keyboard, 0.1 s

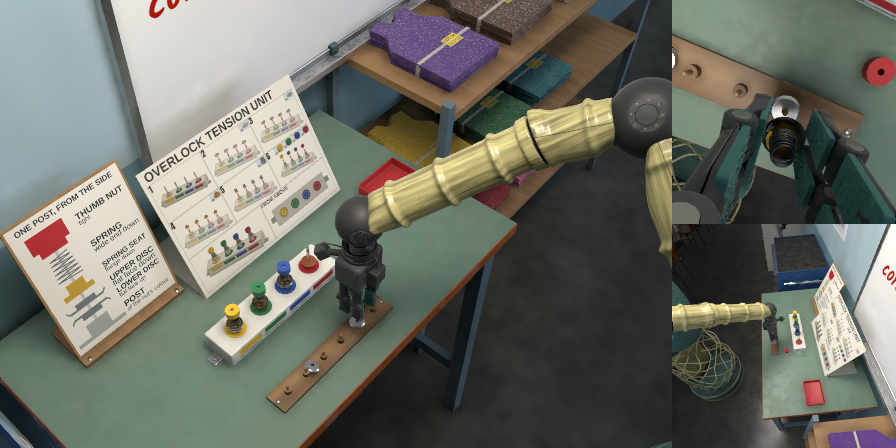R 30 1200 869, -1 100 0, 58 1 81, 29. Camera 1291, -1 75 67, 100 1 0

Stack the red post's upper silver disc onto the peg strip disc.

> f10 w1 x3
